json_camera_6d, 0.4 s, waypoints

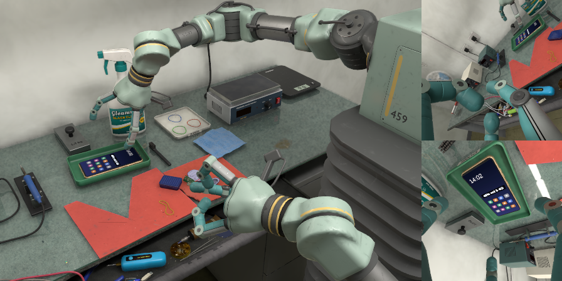R -238 -39 1112, -43 72 54, -48 33 -82, 125, tips 0 -71 147, 61 36 147, -61 35 147. L -24 82 732, -77 -18 61, 62 -3 78, 9, tips 0 0 146, 16 -10 108, -16 -9 108. Camera 705, 0 -83 -55
{"right": {"position": [-0.238, -0.039, 1.112], "rotation": [0.767, 0.607, -0.207, -0.479, 0.327, -0.815], "gripper": 0.125, "thumb": [0.000, -0.071, 0.147], "index": [0.061, 0.036, 0.147], "middle": [-0.061, 0.035, 0.147]}, "left": {"position": [-0.024, 0.082, 0.732], "rotation": [0.121, -0.984, -0.132, 0.621, -0.028, 0.783], "gripper": 0.009, "thumb": [0.000, 0.000, 0.146], "index": [0.016, -0.010, 0.108], "middle": [-0.016, -0.009, 0.108]}}

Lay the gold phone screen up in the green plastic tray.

{"right": {"position": [-0.236, -0.040, 1.110], "rotation": [0.760, 0.618, -0.201, -0.478, 0.323, -0.817], "gripper": 0.126, "thumb": [0.000, -0.071, 0.147], "index": [0.061, 0.036, 0.147], "middle": [-0.061, 0.035, 0.147]}, "left": {"position": [-0.025, 0.082, 0.733], "rotation": [0.121, -0.984, -0.132, 0.621, -0.028, 0.783], "gripper": 0.010, "thumb": [0.000, 0.001, 0.147], "index": [0.016, -0.010, 0.108], "middle": [-0.016, -0.010, 0.109]}}
